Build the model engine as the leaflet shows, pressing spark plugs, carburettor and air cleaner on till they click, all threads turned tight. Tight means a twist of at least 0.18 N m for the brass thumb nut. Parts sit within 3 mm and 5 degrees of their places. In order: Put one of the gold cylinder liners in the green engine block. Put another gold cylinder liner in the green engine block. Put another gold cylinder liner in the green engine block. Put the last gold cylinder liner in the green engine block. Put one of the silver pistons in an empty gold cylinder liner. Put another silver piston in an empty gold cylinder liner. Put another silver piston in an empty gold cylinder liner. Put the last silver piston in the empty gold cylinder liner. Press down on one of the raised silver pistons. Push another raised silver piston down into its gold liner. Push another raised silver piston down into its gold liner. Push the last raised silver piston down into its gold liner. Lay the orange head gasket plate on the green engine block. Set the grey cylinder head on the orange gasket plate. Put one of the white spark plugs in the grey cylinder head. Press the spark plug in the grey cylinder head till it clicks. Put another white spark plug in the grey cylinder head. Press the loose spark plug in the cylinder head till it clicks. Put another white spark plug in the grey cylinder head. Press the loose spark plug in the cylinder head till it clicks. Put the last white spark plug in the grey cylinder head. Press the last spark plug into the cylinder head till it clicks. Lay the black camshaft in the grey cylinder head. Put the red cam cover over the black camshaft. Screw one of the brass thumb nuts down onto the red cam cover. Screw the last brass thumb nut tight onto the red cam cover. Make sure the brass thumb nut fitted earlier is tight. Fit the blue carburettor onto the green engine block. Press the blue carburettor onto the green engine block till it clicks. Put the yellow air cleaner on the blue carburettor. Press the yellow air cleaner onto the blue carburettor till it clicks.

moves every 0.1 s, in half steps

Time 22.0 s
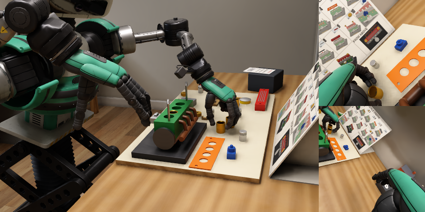C520 R475559395500600500599500515096t515488623i521606624m504606625r487607622l472604602e380552401 L541603493500600500414500551035t515478625i524429625m507428626r490460566l479461560e514549592

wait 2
Lt500496500i500502500m500503500
L500500500t500494500i500504500m500506500
Lt500494500i500504500
Lt500495500i500504500m500506500
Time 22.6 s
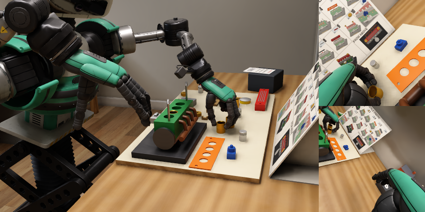C520 R475559395500600500599500515096t515488623i521606624m504606625r487607622l472604602e380552401 L541603493500600500414500551025t515473625i524432625m507433626r490460566l479461560e514549592

Lt500495500i500504500m500506500
Lt500500499i500504500m500501499
Li500504500m500500499
Lt500500499i500505500
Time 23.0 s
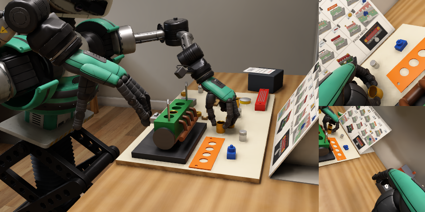C520 R475559395500600500599500515096t515488623i521606624m504606625r487607622l472604602e380552401 L541603493500600500414500551023t515473624i524436625m507434625r490460566l479461560e514549592

Li500502500
Lt500494499i499501499m500502499r500500499
Lt501489498i499502499m499504499r500500497l500500497
Lt501488498i499503499m499505499l501500497
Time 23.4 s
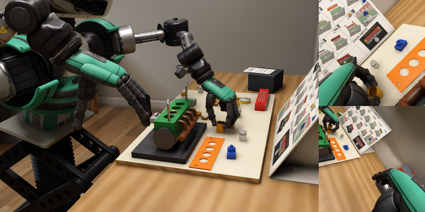C520 R475559395500600500599500515096t515488623i521606624m504606625r487607622l472604602e380552401 L541603493500600500414500551020t515471624i524436625m506435625r490460565l479461558e514549592

L500496500t501491498i499505499r500500497
L500488500m500506498r500500497l501499497
L498474499i499506498r500500497
L494448495r500500497e498472496
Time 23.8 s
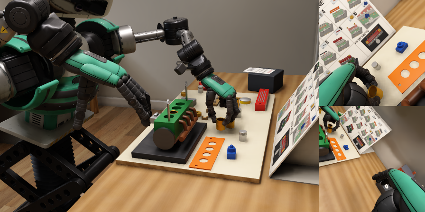C520 R475559395500600500599500515096t515488623i521606624m504606625r487607622l472604602e380552401 L541599493500600500414500551020t515471624i524437625m506436625r490460561l479460555e514548592

L485426490t501491498m500504499r500500497l500500498e498462490
L470416480e498460483
L455420470i499504499r500499497l500500498
L442432460
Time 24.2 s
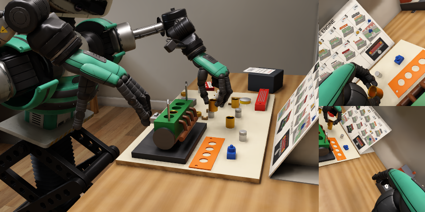C520 R475559395500600500599500515096t515488623i521606624m504606625r487607622l472604602e380551401 L533582488500600500414500551020t515471624i523437625m506436625r491460558l479460553e514540588

L432444454
L424454450t500490497m500505498r499499499l500499499
L423458449e494462438
L423460449t501488497i500506499m500506498r499499499
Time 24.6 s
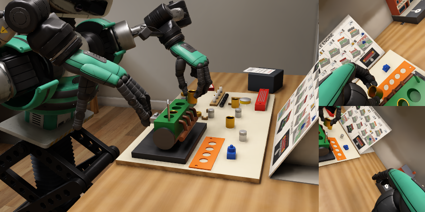C520 R475559395500600500599500515096t515488623i521606624m504606625r487607622l472604602e380552401 L519573478500600500414500551020t515471624i523437625m506436625r490459557l479459552e513533575

L423468449500498500500t501487496i499506498m500506497r500499499l500499499
L431498455i499507498m500507497r500498499
L443530465t501489497i499505498m500506497
L467540480t501490498m500505499
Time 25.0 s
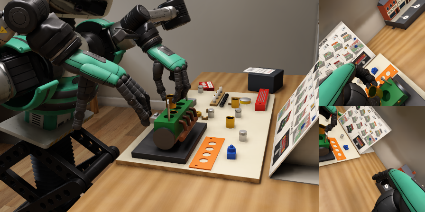C520 R475559395500600500599500515096t515488623i521606624m504606625r487607622l472604602e380552401 L503574468500600500414500550019t515471624i524437625m506436625r490457556l478458551e512529562

L488534493t501491498i500504499
L498518499m500504499
L502506501
hold
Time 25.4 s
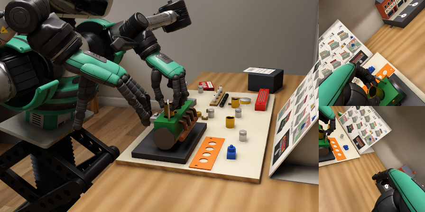C520 R475559395500600500599500515096t515488623i521606624m504606625r487607622l472604602e380552401 L502577467500600500414500550020t515471624i524437625m506436625r490457556l478458551e512531560

hold
hold
L499502502
L497504500
L497506500
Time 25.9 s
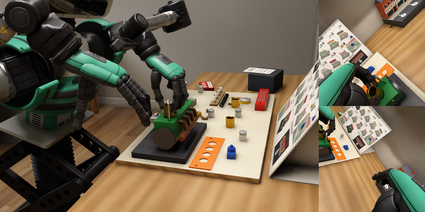C520 R475559395500600500599500515096t515488623i521606624m504606625r487607622l472604602e380552401 L502578467500600500414500550020t515471624i524437625m506436625r490457556l478458551e512532560

L500508500
L502510501e499496502
L500510500e500498503
L499508502
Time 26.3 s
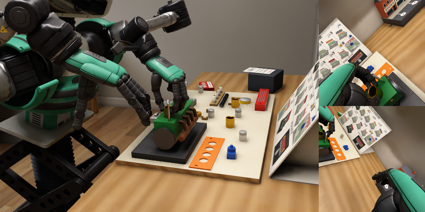C520 R475559395500600500599500515096t515488623i521606624m504606625r487607622l472604602e380551401 L502580468500600500414500550020t515471624i524437625m506436625r490457556l478458551e512532561

L499510502
L500508500
L500510500i499504499m500505498
hold
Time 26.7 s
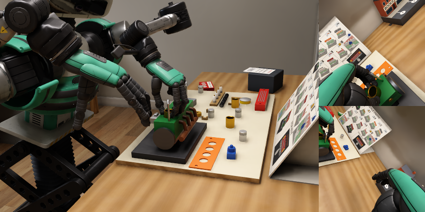C520 R475559395500600500599500515096t515488623i521606624m504606625r487607622l472604602e380551401 L502582468500600500414500550020t515471624i524437625m506436625r490457556l478458551e512533560

hold
hold
Lt501495499i499502499m500503499
Lt499500500i501500500m500501500
Lt500501500i500499500m500499500
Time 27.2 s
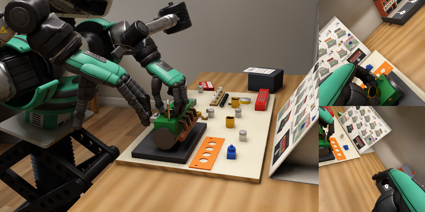C520 R475559395500600500599500515096t515488623i521606624m504606625r487607622l472604602e380551401 L502582468500600500414500550021t515473624i524437625m506436625r490457556l478458551e512533560

Lt500502500i500498500m500498500
Lt500502500i500497500m500497500
L500496500t500502500i500497500m500497500
L503472503t500504500i500493500m500494500r500501504l500501503
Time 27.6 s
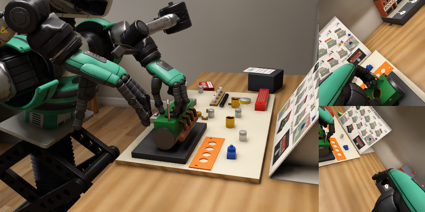C520 R475559395500600500599500515096t515488623i521606624m504606625r487607622l472604602e380551401 L502582468500600500414500550026t515474624i524434625m506433626r490457556l478458551e512533560

L511452509
L538466529r500502507l501502506
L568492549r500500504l500501503e509506567
L582512561r500499503l500500503e510520579
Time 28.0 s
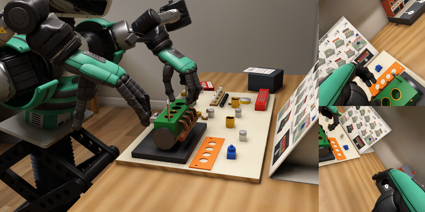C520 R475559395500600500599500515096t515488623i521606624m504606625r487607622l472604602e380551401 L513576475500600500414500550034t515478624i524428625m506428626r490459562l478460556e513532569

L584522562r500500502l500500502e507526579
L582528561e503528575
L581528559e498526571
L581526559r500501501l501500501e495526566
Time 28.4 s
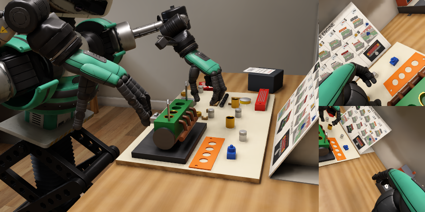C520 R475559395500600500599500515096t515488623i521606624m504606625r487607622l472604602e380551401 L531582488500600500414500550035t515478624i524428625m506428626r490459564l478460558e514538585

L582528561500500500500r500501501e492526563
L581532559r500501501e489524556
L575538554r500500501l500501501
L549548538r500500501
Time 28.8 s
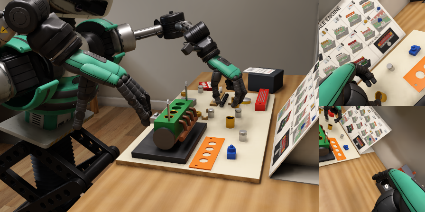C520 R475559395500600500599500515096t515488623i521606624m504606625r487607622l472604602e380552401 L548590501499600500414499550035t515478624i524428625m506428626r490460565l479461559e512543597

L525552520
L509532508
L502510501
hold
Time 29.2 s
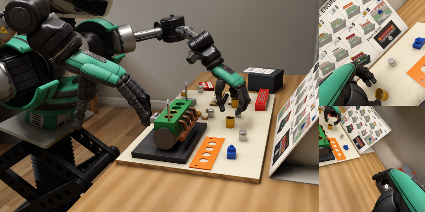C520 R475559395500600500599500515096t515488623i521606624m504606625r487607622l472604602e380552401 L550596502500600500414500550035t515478624i524428625m506428626r490460566l478461559e512547599

hold
L500508500
L500520500
L499526502
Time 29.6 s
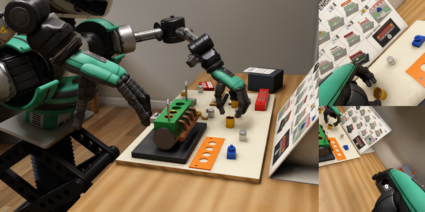C520 R475559395500600500599500515096t515488623i521606624m504606625r487607622l472604602e380552401 L550599502500600500414500550035t515478624i524428625m506428626r490460566l478461559e512548599

L499526502
L500522500
L500516500
L500508500
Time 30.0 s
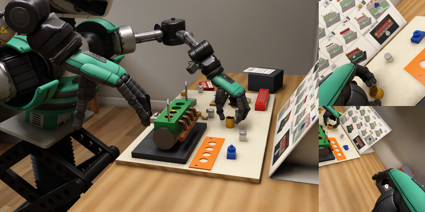C520 R475559395500600500599500515096t515488623i521606624m504606625r487607622l472604602e380552401 L550603502500600500414500550035t515478624i524428625m506428626r490460566l478461559e512550599

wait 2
Lt500497500i500502500m500503500
Lt500495500i500504500m500505500
Li500504500m500505500
Lt500496500i500505500m500506500
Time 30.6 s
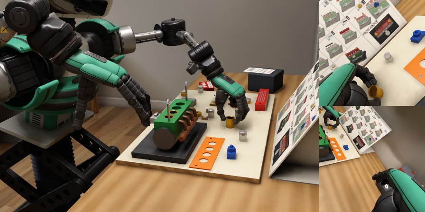C520 R475559395500600500599500515096t515488623i521606624m504606625r487607622l472604602e380552401 L550603502500600500414500550027t515474624i524432625m506432626r490460566l478461559e512550599

Lt500496500i500505500m500506500
Lt500496500m500506500
Lt500501500i500505500m500501500
Li499503500
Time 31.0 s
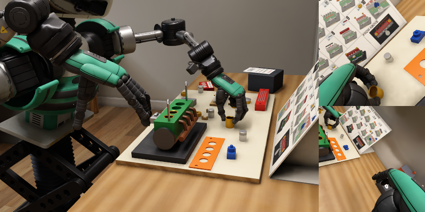C520 R475559395500600500599500515096t515488623i521606624m504606625r487607622l472604602e380552401 L550603502500600500414500550022t515473625i524436625m507436626r490460566l478461559e512550599

Lt501493498m500504498
Lt501486497i499503499m500507498r500500497l501499498
L500498500t501489498i500501499m500505498
L500488500t501489497i499503498m499505498r500500497l501499497e499488502
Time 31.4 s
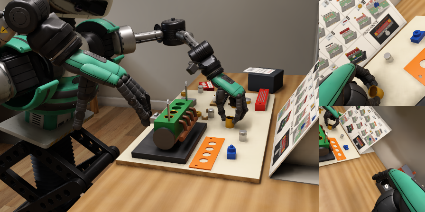C520 R475559395500600500599500515096t515488623i521606624m504606625r487607622l472604602e380552401 L550603502500600500414500550020t515471624i524436626m507437626r490460564l479460558e512550599

L497472500i499504498m499506497r500500497l501500498
L490446497i499505499r500500497l500500498
L479426491m500506498r500500497l500500498
L460418480t500490498r500500497l500500498
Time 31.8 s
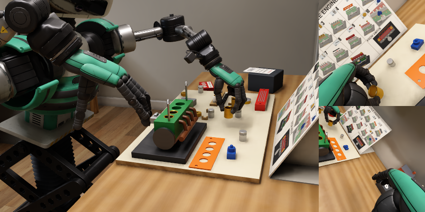C520 R475559395500600500599500515096t515488623i521606624m504606625r487607622l472604602e380552401 L548593502500600500414500550019t515471624i524436625m506437625r490460561l479460555e512546599

L442424473e501462480
L430434468r500499497l500499498e502460473
L423440464t500488497m500507498l500499498e503464469
L420444465t500486496i499506498m500507497l500499498e504468461
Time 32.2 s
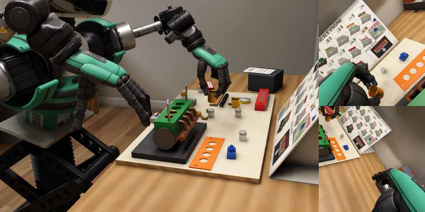C520 R475559395500600500599500515096t515488623i521606624m504606625r487607622l472604602e380551401 L533578495500600500414500550019t515471624i524436625m506437626r490459558l479459553e512538593

L420442465m500508497r499499499l500499498e501460459
L419452463
L419464463r500499499
L432506469r500499499
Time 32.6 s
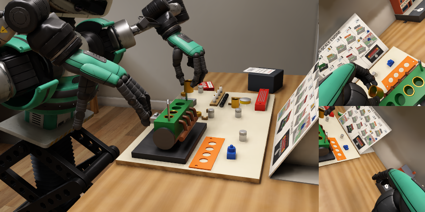C520 R475559395500600500599500515096t515488623i521606624m504606625r487607622l472604602e380551401 L515567487500600500414500550019t515471624i524437625m506437626r490458557l478458551e512530583

L448546478
L472554490
L490538497e504510493
L497520500e502504501
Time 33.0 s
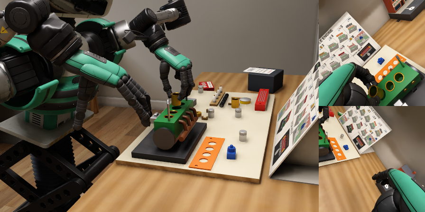C520 R475559395500600500599500515096t515488623i521606624m504606625r487607622l472604602e380551401 L508577484500600500414500550019t515471624i524437625m506437626r490458556l478458551e513532578

Le500500503
hold
hold
hold
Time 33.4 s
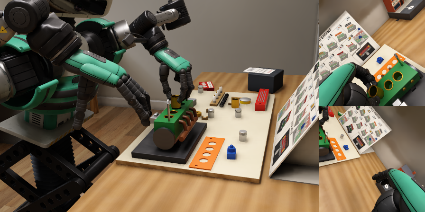C520 R475559395500600500599500515096t515488623i521606624m504606625r487607622l472604602e380551401 L508578484500600500414500551019t515471624i524437625m506437626r490458556l478458551e513532578

hold
L502500501
L502504501
L503508500
L502508501
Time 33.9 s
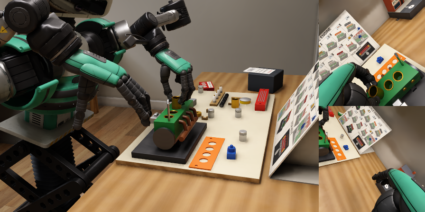C520 R475559395500600500599500515096t515488623i521606624m504606625r487607622l472604602e380551401 L508579484500600500414500550019t515471624i524437625m506437626r490458556l478458551e513532579

L500508500
L499510502t500488497i499505499m500506498r500499500
L500500500t500486496i499506498m500507497
L500498500
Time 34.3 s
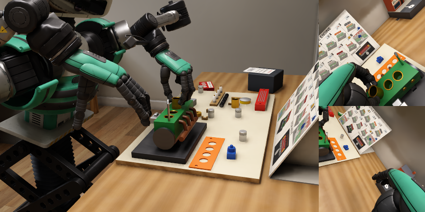C520 R475559395500600500599500515096t515488623i521606624m504606625r487607622l472604602e380551401 L508579484500600500414500550019t514471624i524437625m506437626r490457556l478458551e513533579

hold
hold
hold
hold
L500496500500512500500t500488497i499505499
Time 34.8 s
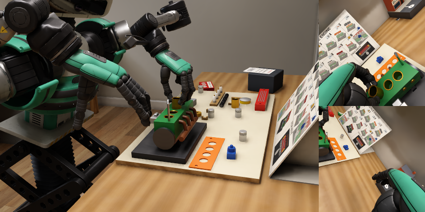C520 R475559395500600500599500515096t515488623i521606624m504606625r487607622l472604602e380551401 L508579484500600500414500551019t514471624i524437625m506437625r490457556l478458551e513533579

L500496500500526500500t500491498i500503499m500506498
L499496502500542500500
L497494500499554502500t500490498i499504499
L498494499497560500500t500489497i499504499
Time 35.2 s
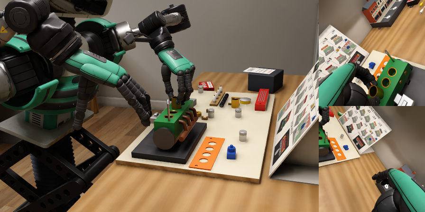C520 R475559395500600500599500515096t515488623i521606624m504606625r487607622l472604602e380551401 L508578484499600500436499577019t515471624i524436625m507437626r490457556l478458551e514536585

L500496500497560500500e497522534
L500498500500550500500t500487497i499505499m499507497
L500498500500538500500t500486496i499506498m499508496
L500498500500522500500
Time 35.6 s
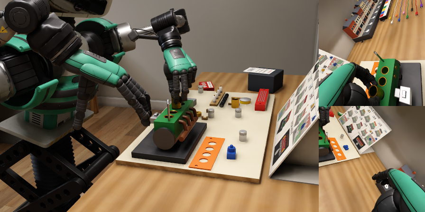C520 R475559395500600500599500515096t515488623i521606624m504606625r487607622l472604602e379551401 L508578484500600500466500594019t514471624i524437625m506437625r490457556l478458551e513540590

Lm500508497
hold
hold
L499500502
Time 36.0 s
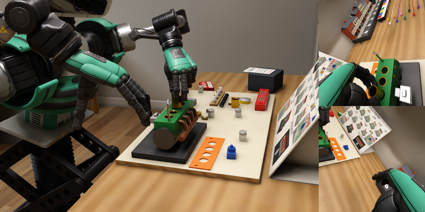C520 R475559395500600500599500515096t515488623i521606624m504606625r487607622l472604602e379551401 L508578484500600500467500594019t514471624i524437625m506437625r490457556l478458551e513541590

L497500503
L497502503t501491498i499503500m500506498
L502506501
L503508500i499504499
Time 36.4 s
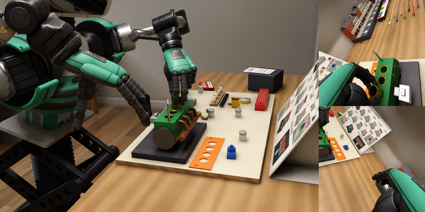C520 R475559395500600500599500515096t515488623i521606624m504606625r487607622l472604602e379551401 L508578484500600500467500594019t514471624i524436626m506437626r490457556l478458551e513541591

L500508500
L497510500
L499510502
L500508500
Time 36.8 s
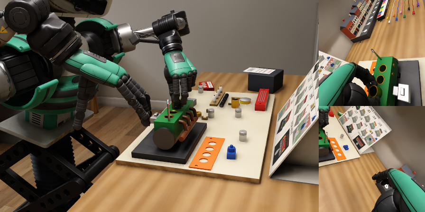C520 R475559395500600500599500515096t515488623i521606624m504606625r487607622l472604602e379551401 L508581484500600500467500594019t514471625i524436625m506437626r490457556l478458551e514542591

L500508500
L500506500
hold
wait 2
Lt500495499i500502500m500503499
